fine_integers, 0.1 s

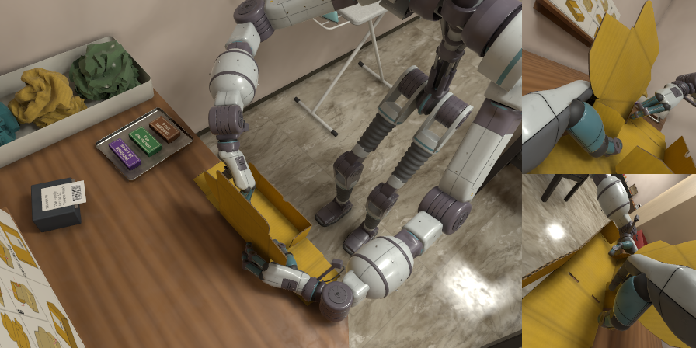R 728 -118 823, 43 2 -90, -1 100 2, 34, tips 21 20 153, 21 96 155, 9 54 93. L 737 54 804, -26 -89 -38, -90 37 -24, 61, tips 25 -18 153, 30 -99 155, 6 -98 155. Base. Camera 1148 366 1895, -43 -38 -82, -76 64 10
72813,-11802,82283,-128,26959,273,3430,2136,2003,15332,2122,9552,15455,895,5394,9331,73723,5381,80405,10272,-18354,9837,6067,2489,-1765,15323,2966,-9911,15473,594,-9833,15467,0,0,0

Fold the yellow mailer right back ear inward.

71354,-14092,82261,274,27268,934,3462,2140,1998,15332,2069,9606,15454,896,5394,9341,73731,5309,79367,10209,-18631,9993,6273,60,-1482,15022,3035,-9753,15473,595,-9849,15471,1,5,-1
